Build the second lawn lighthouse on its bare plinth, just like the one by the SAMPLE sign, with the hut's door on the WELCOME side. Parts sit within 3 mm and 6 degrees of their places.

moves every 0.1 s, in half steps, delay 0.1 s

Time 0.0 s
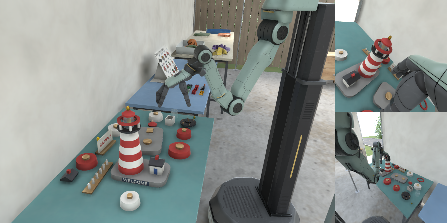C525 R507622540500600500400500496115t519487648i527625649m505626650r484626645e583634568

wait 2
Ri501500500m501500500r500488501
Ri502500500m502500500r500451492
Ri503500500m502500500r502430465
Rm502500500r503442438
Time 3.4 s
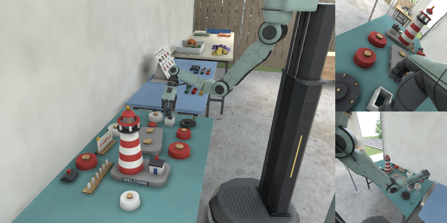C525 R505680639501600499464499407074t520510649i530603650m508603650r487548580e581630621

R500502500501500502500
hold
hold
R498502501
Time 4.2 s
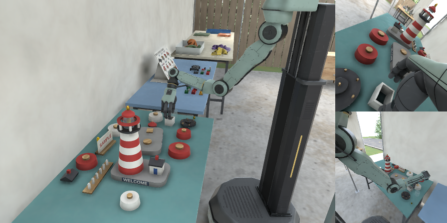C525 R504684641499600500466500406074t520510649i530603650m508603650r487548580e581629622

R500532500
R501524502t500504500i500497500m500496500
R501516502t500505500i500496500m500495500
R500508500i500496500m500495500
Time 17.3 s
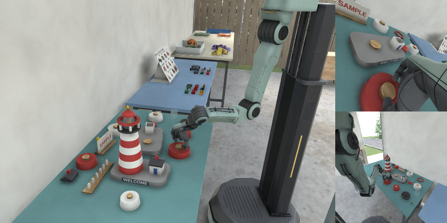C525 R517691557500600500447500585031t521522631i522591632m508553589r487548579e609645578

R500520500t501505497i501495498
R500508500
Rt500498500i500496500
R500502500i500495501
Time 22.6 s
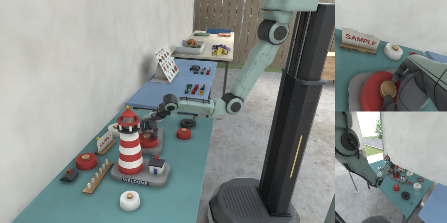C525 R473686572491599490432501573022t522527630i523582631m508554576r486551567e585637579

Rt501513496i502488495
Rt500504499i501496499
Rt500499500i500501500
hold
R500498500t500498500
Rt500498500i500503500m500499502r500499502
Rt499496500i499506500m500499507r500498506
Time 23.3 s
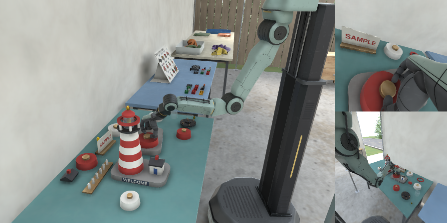C525 R473686572491599490432501573024t523526630i523583631m508554576r486551567e585637579

Rt498495503i498508502r500497508
Rt499497501m500500507r500498508
Rm500500507r500499506
Rm500500506r500500504
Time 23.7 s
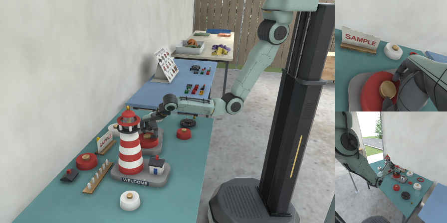C525 R473686572491599490432501573032t521521632i521591632m508553583r487548575e585637579

hold
hold
R500476500502502499500r500500501
R501452502
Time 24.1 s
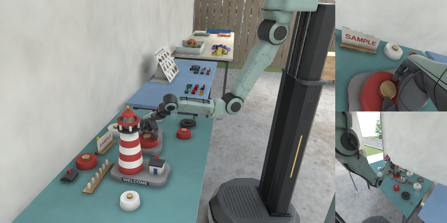C525 R473685572492599490432502573032t521521631i521591633m508553589r487548579e585637579

R507442520502504499500
R516444547503508497500
R521444569505512496500
R527446582503512495500
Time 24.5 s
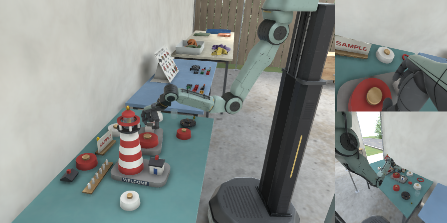C525 R475673579492599493436501576032t521521631i521591633m508553589r487548580e584637579

R529448588503514495500
R530450589505516496500
R529454591505516496500
R528458593503516495500
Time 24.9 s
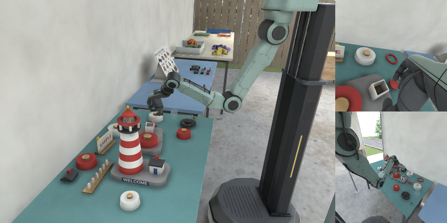C525 R482661599494600496444500583032t521521631i521591633m508553589r487548580e585638584

R531462597503518495500
R532468598503520495500
R532476598503522495500
R531486594503520495500
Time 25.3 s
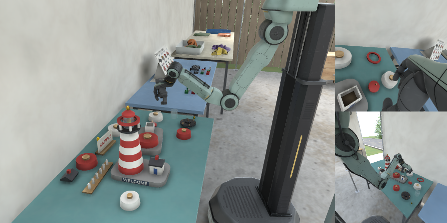C525 R489653620497600498457501590032t521521631i521591633m508553589r487548580e583637590

R523504572505516496500
R514520548503510497500
R508518522
R502506506502502499500
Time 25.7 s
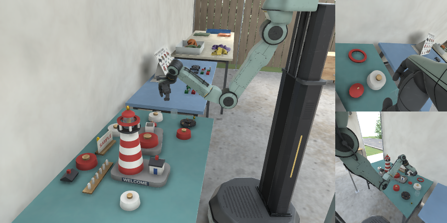C525 R494655634499600499466501594032t521521631i521591633m508553589r487548580e584637595

hold
hold
B500500501
B499500505
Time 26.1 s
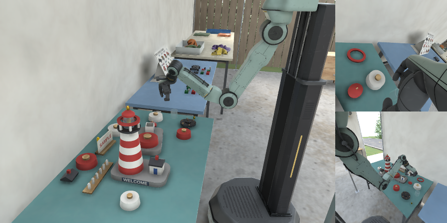C525 R494655634500600500467500594032t521521631i521591633m508553589r487548580e584637596

B498500510
B497500516
B497500521
R500500497 B496500526
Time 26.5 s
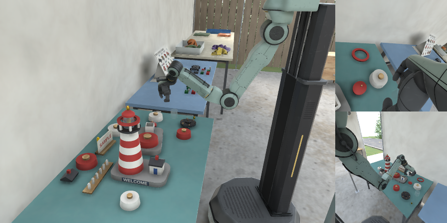C525 R493655630500600500464500593032t521521631i521591633m508553589r487548580e584637594

B494500531
B493500536
B493500540
B493500544
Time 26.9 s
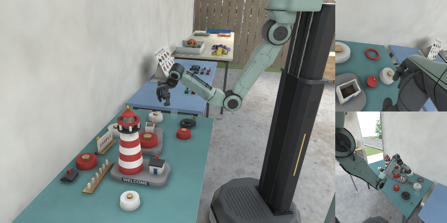C525 R493655613500600500454500589032t521521631i521591633m508553589r487548580e587637588

R499500498 B492500548
B491500552
B490499556
B489499559
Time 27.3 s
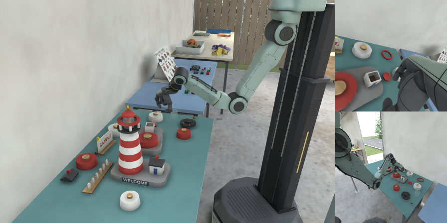C525 R494655590500600500441500581032t521521631i521591633m508553589r487548580e591637579

B489499561
R500500500 B489499563
B489499565
B488499566
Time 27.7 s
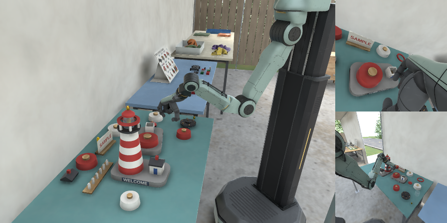C525 R502655561500600500427500568032t521521631i521591633m508553589r487548580e599637570

B488499568
B488499569
B488499569
B488499569
